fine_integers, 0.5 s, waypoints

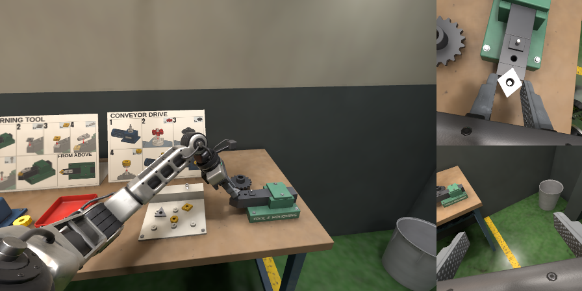R 165 -330 426, 85 23 -47, 32 -94 12, 110. L 527 301 97, 38 -40 -84, -73 -69 0, 31. Base. Head 36 26. Camera 114 54 494, 72 53 -44, 59 -81 0
16508,-32984,42598,-25854,-5261,-15782,11000,52743,30121,9688,25818,-11132,7726,3077,0,0,0,6343,4589

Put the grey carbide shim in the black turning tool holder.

16503,-32989,42598,-25853,-5259,-15784,11000,52680,30096,8810,25823,-11119,7726,2094,-8,4,1,6339,4590
